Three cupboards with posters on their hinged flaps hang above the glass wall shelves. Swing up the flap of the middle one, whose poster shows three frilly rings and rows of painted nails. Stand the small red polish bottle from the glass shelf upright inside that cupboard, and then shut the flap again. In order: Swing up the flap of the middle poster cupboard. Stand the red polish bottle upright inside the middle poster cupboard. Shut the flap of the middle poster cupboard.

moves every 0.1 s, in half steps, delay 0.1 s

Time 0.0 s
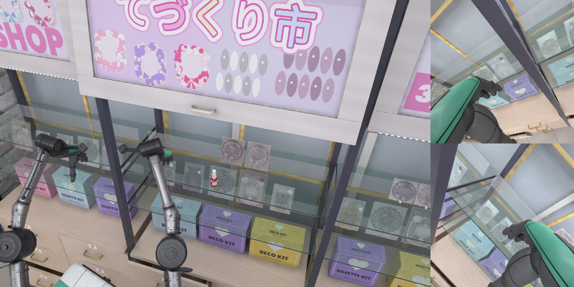C536 R449712496500600500505500600096t515488623i521606624m504606625r487607622l472604602e471720414 L374712500500600500494500400096t515512623i521394624m504394625r487393622l472396602e349721418

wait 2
Re513498501
Re524496504
Re531492504
R500502500e531490504 L500502500e482492498
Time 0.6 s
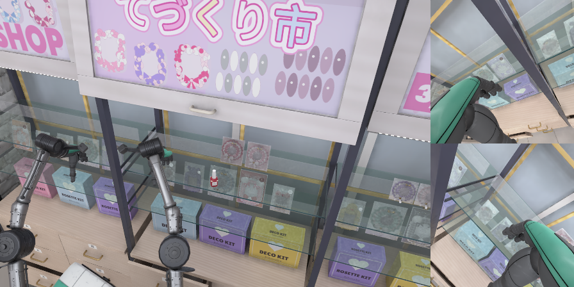C536 R449712497500600500505499600096t515488623i521606624m504606625r487607622l472604602e473720415 L374712500500600500494500400096t515512623i521394624m504394625r487393622l472396602e348720418

Re533488503 Le479490497
Re533486503 L500502500e478488495
R500500500e534482501 Le475484495
Re534482501 Le474482493
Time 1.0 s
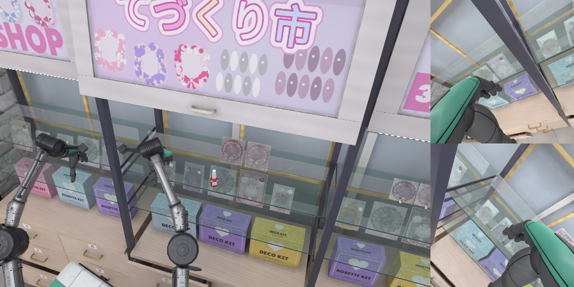C536 R449712497500600501505499600096t515488623i521606624m504606625r487607622l472604602e480717415 L374712500500600500494500400096t515512623i521394624m504394625r487393622l472396602e344718418

Re533480500 Le474480493
Re532478501 Le474478493
Re531476499 Le473476491
Re529474497 Le473476491
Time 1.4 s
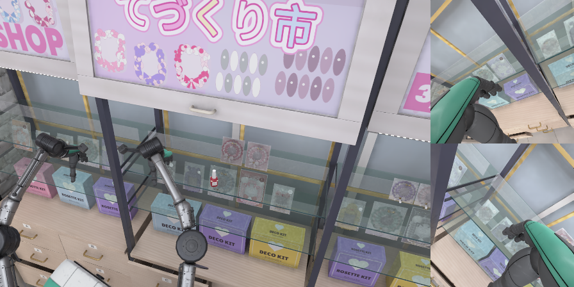C536 R449712496500600501505499600096t515488623i521606624m504606625r487607622l472604602e486713415 L374712500500600500494500400096t515512623i521394624m504394625r487393622l472396602e339714416

Re528476499 Le474476493
Re528476499 Le476474492
Re525474498 Le477472491
Re524472496 L499502498e477474491
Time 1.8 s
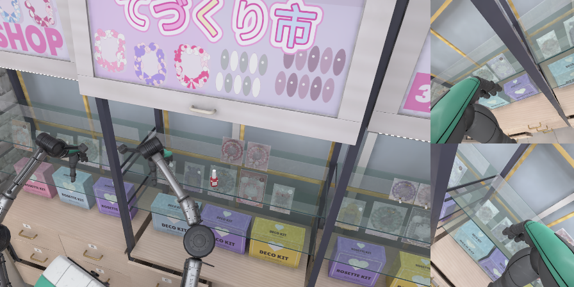C536 R449712496500600501505499600096t515488623i521606624m504606625r487607622l472604602e492708414 L374712500500600500494500400096t515512623i521394624m504394625r487393622l472396602e334709414

R500502500e521474496 Le478474493
Re519474497 Le481474493
Re518476498 Le484474494
Re518476498 Le484474494
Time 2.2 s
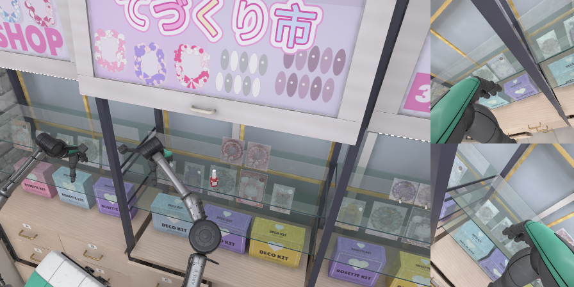C536 R449712497500600501505499600096t515488623i521606624m504606625r487607622l472604602e497703414 L374712500500600500494500400096t515512623i521394624m504394625r487393622l472396602e330703413

Re516474499 Le484474494
Re516474499 Le484474494
Re516474499 L502498499e485472495
Re516472499 Le485470495
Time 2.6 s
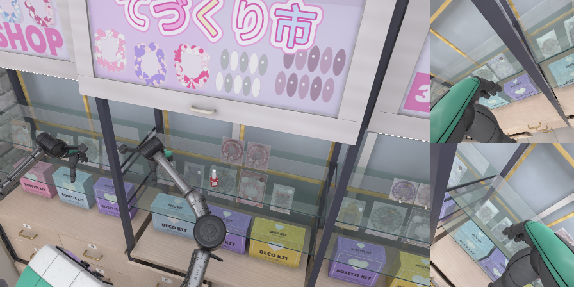C536 R449712497500600501505499600096t515488623i521606624m504606625r487607622l472604602e500698413 L374712500500600500494500400096t515512623i521394624m504394625r487393622l472396602e327698412

R502498499e516470499 Le484468494
Re513470498 Le484470494
Re513472498 Le487472494
R500500500e510476501 L499500498e488476496
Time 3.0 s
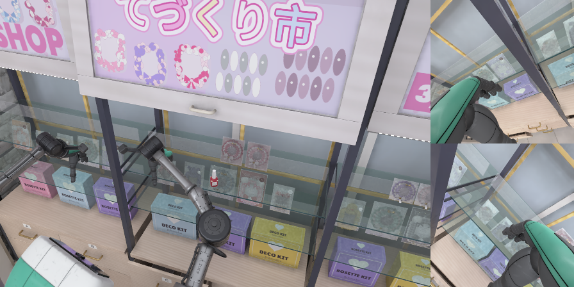C536 R449712496500600500505500600096t515488623i521606624m504606625r487607622l472604602e503692413 L374712500500600500494500400096t515512623i521394624m504394625r487393622l472396602e324692410

Re507480500 Le491480497
Re506484501 Le493484497
Re506488501 Le494488499
L500496500
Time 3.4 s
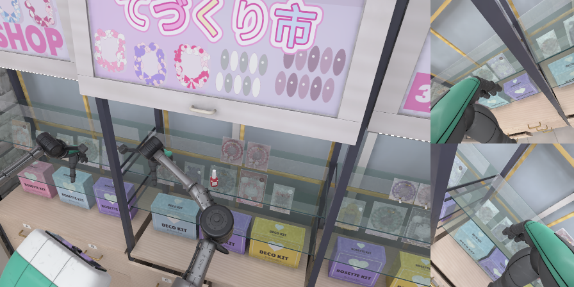C536 R449712497500600500505500600096t515488623i521606624m504606625r487607622l472604602e505687413 L374712499500600500494500400096t515512623i521394624m504394625r487393622l472396602e322687410

Re503492501 Le497490499
hold
hold
hold
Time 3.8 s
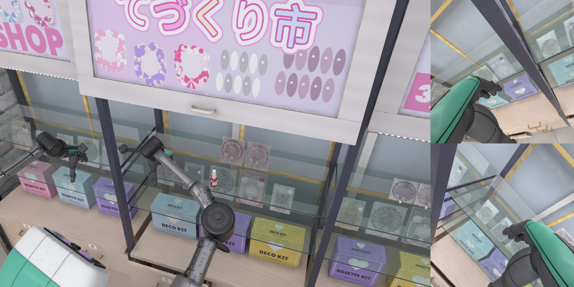C536 R449712497500600501505499600096t515488623i521606624m504606625r487607622l472604602e506686413 L374712500500600500494500400096t515512623i521394624m504394625r487393622l472396602e322686410

hold
hold
hold
R501496497498502501500
R504488495496508512500t500506501i500494501m500494500r500494500l500496502
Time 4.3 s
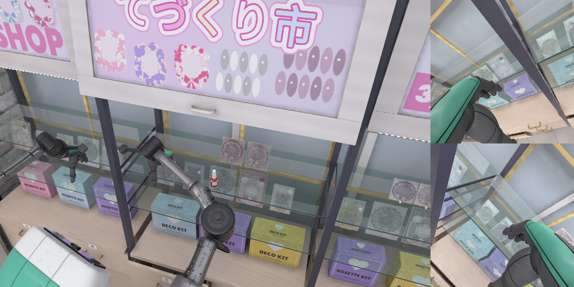C536 R449712497500600500505500600096t515488623i521606624m504606625r487607622l472604602e506686413 L374712500500600500494500400096t515512623i521394624m504394625r487393622l472396602e322686410

R508480490493514526500t500511501i500489501m500488500r500488500l500491504
R513476487488522539500t500511501i500488501m500488500r500488500
R516472485483528547500t500512500i500488500m500488500r500488500l500496502
R518468483479530552500t500512500i500489500m500488500r500488500l501494503
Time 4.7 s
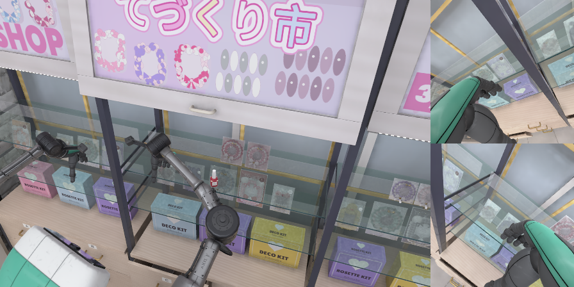C536 R450708494480598495516508598079t515500624i521593626m504594625r488594622l472596606e509687412 L374712500500600500494500400096t515512623i521394624m504394625r487393622l472396602e322686410

R517468482480528554500t500512500i500490500m500488500r500488500l501489503
R516470480479528552500t500512500i500489500m500488500r500488500l500485502
R516470480478528553500t500511500i500489500m500488500r500488500l500487500
R516470480478528553500t500510500i500488500m500489500r500489500l500489500
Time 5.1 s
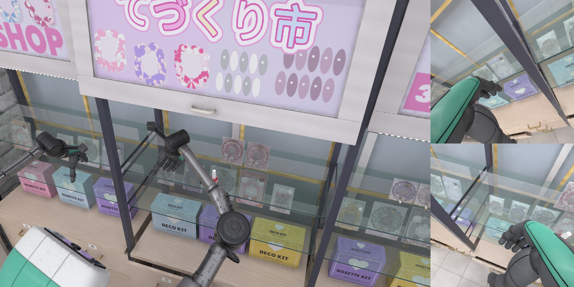C536 R452701490444582490528531591048t515515624i521578626m504578625r488578622l472581609e515690409 L374712500500600500494500400096t515512623i521394624m504394625r487393622l472396602e322686410

R516470480478526553500t500508500i500494500m500495500r500495500l500495500
R516470480475526553500t500502500i500496500m500497500r500497500l500495500
R516470480472524552500m500499500
R513470480474524551500t500506499i500495499m500497500e534518475
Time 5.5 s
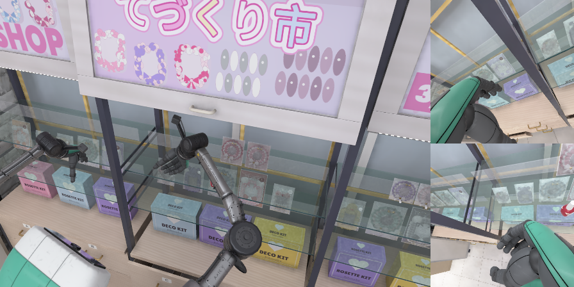C536 R454695486416554492528556578032t515523625i521569626m504570625r488570622l472573609e523695405 L374712499500600500494500400096t515512623i521394624m504394625r487393622l472396602e322686410

R513470480474524551500t500502500i500500499m500499500
R512470478472522552500t500501500i500501500
R513470477470522553500
R512468478470522553500
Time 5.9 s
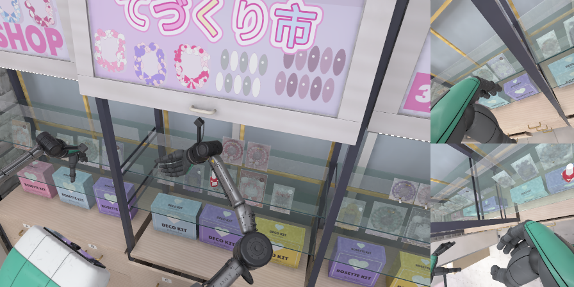C536 R456687482402519500515578561029t515525624i521569625m504569625r488569622l472572609e530699400 L374712499500600500494500400096t515512623i521394624m504394625r487393622l472396602e322685410

R513468480469520551500
R512468478469518551500
R511468476469518551500
R511468476468518550500
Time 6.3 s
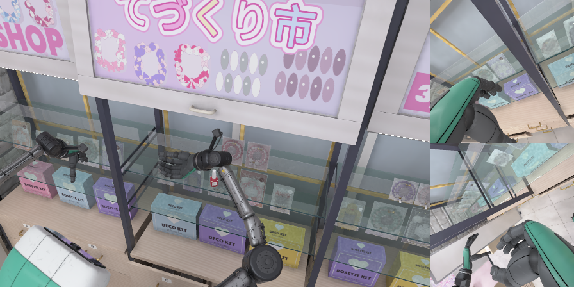C536 R458679478402484514491591541029t515525624i521569625m504569625r488569622l472572609e536705393 L374712500500600500494500400096t515512623i521394624m504394625r487393622l472396602e322685410

R512466475468518550500
R512464475466516551500
R510464475468516553500e522506457
R510464475468514553500e521502455
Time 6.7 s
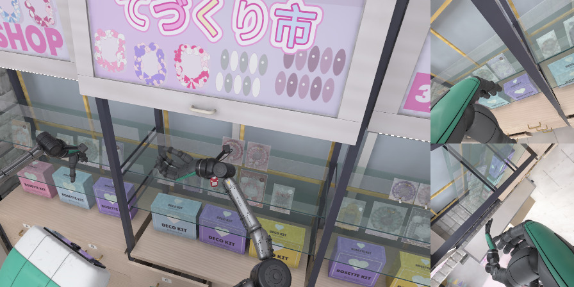C536 R461671474416456533462590523029t515525624i521569625m504569625r488569622l472572609e541708385 L374712499500600500494500400096t515512623i521394624m504394625r487393622l472396602e322685410

R510462475466512551500
R510462475466512551500
R510462475468512553500
R510462475469510554500
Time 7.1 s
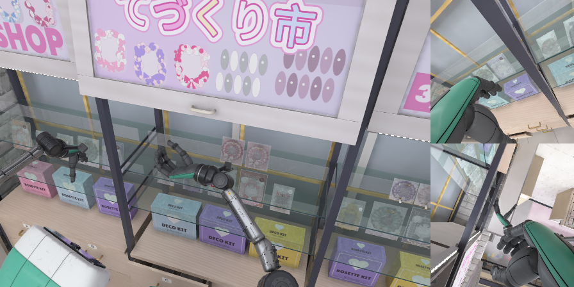C536 R464663470440440553433574508029t515525624i521569625m504569625r488569622l472572609e545709376 L374712499500600500494500400096t515512623i521394624m504394625r487393622l472396602e322685410

R510462475469508554500
R511464476471508555500
R511462476473506556500
R511460473473504556500
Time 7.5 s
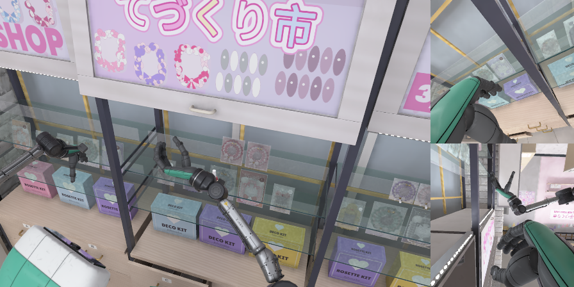C536 R467656465468435569410543500029t515525624i521569625m504569625r488569622l472572609e547709369 L374712499500600500494500400096t515512623i521394624m504394625r487393622l472396602e322685410

R513458472475500557500
R516458473475498557500
R518460473475494557500
R520456472478492558500
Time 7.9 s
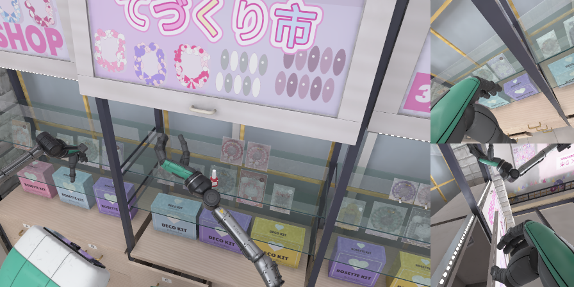C536 R471648461493442581400504495029t515525624i521569625m504569625r488569622l472572609e548710366 L374712499500600500494500400096t515512623i521394624m504394625r487393622l472396602e322685410

R522458476478488558500
R526458474478484558500
R527458472481482558500
R527458472485480558500
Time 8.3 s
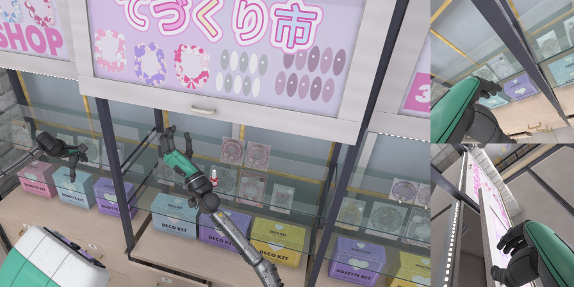C536 R476640455506457590408463488029t515525624i521569625m504569625r488569622l472572609e548713366 L374712500500600500494500400096t515512623i521394624m504394625r487393622l472396602e322685410

R527460472488478558500
R529464471490478557500
R532466472490478557500
R531470470491478559500e488534529
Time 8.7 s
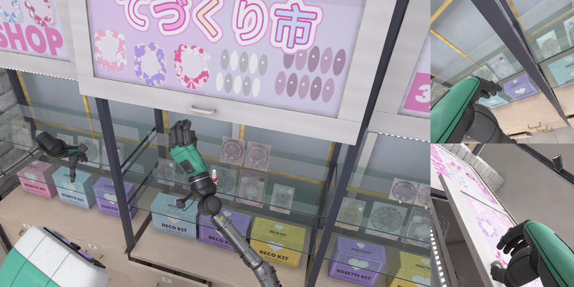C536 R482633450507468595433428481029t515525624i521569625m504569625r488569622l472572609e547718368 L374712499500600500494500400096t515512623i521394624m504394625r487393622l472396602e322685410

R531474467494476559500e484540534
R529480464497476557500
R531484463497478554500
R525488469498484544500
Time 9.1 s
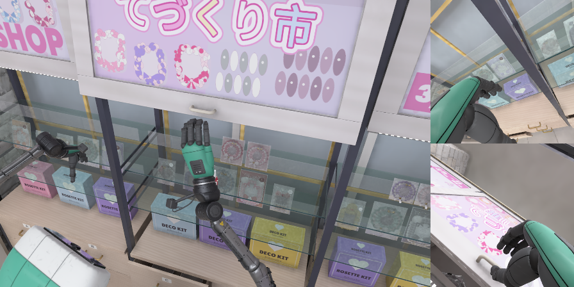C536 R488628443501475597471407476029t515525624i521569625m504569625r488569622l472572609e544726374 L374712499500600500494500400096t515512623i521394624m504394625r487393622l472396602e322686410

R520494475500488533500
R509496485500494519500
hold
hold
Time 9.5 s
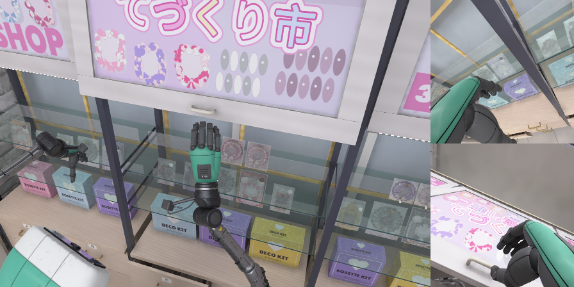C536 R492627439499476597493403476029t515525624i521569625m504569625r488569622l472572609e541733380 L374712500500600500494500400096t515512623i521394624m504394625r487393622l472396602e322685410

hold
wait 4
R499498498
hold
hold
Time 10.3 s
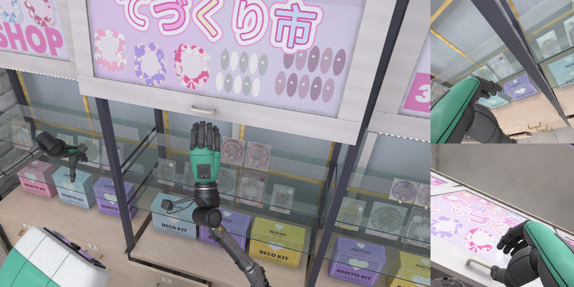C536 R492627439499476597492403476029t515525624i521569625m504569625r488569622l472572609e541732381 L374712499500600500494500400096t515512623i521394624m504394625r487393622l472396602e322685410

hold
R497498521
R493494543502498499500
R490492562
R491490570
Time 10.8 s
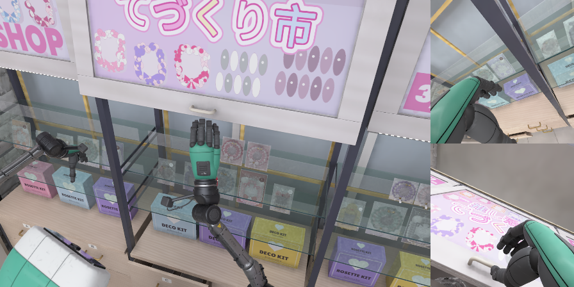C536 R491626442499475597492403475029t515525624i521569625m504569625r488569622l472572609e539732384 L374711499500600500494500400096t515512623i521394624m504394625r487393622l472396602e322685410

R492488568499500498500
R494488557
R496490538
R499494524
